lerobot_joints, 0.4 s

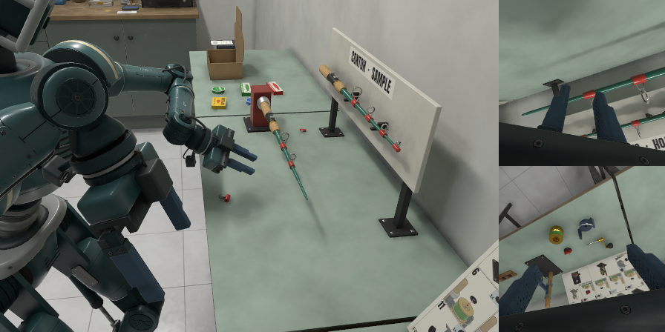R joints 115 73 -79 115 -84 101 -137, 416 -332 1157, 39 0 -92, 0 100 0, 110. L joints 58 59 -82 137 7 -92 60, 456 242 941, 82 22 -53, 5 89 46, 31. Torso joints 381. Base. Camera 549 -693 1505, -9 85 -52, 99 11 2
{"right_j1.pos": 114.8, "right_j2.pos": 72.7, "right_j3.pos": -79.4, "right_j4.pos": 115.4, "right_j5.pos": -84.0, "right_j6.pos": 101.2, "right_j7.pos": -136.7, "right_grip.pos": 100, "left_j1.pos": 58.2, "left_j2.pos": 58.9, "left_j3.pos": -81.6, "left_j4.pos": 137.3, "left_j5.pos": 6.9, "left_j6.pos": -91.7, "left_j7.pos": 59.6, "left_grip.pos": 28, "t1.pos": 380.5, "forward.pos": 0.0, "left.pos": 0.0, "turn_left.pos": 0.0}

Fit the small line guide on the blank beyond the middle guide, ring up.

{"right_j1.pos": 114.9, "right_j2.pos": 72.7, "right_j3.pos": -79.4, "right_j4.pos": 115.3, "right_j5.pos": -84.0, "right_j6.pos": 101.2, "right_j7.pos": -136.7, "right_grip.pos": 100, "left_j1.pos": 55.6, "left_j2.pos": 62.0, "left_j3.pos": -70.9, "left_j4.pos": 139.2, "left_j5.pos": 25.0, "left_j6.pos": -92.1, "left_j7.pos": 75.9, "left_grip.pos": 28, "t1.pos": 380.6, "forward.pos": 0.0, "left.pos": 0.1, "turn_left.pos": 0.0}
